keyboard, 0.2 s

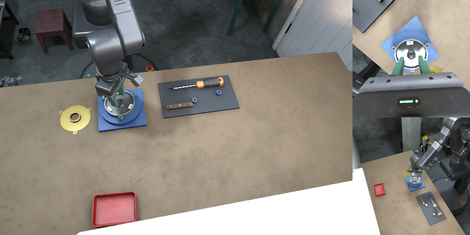R -152 667 425, -1 100 0, -34 0 -94, 37. Base. Camera 750, 5 88 47, 100 -6 0

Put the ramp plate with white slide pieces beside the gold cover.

> d1 f3 w1
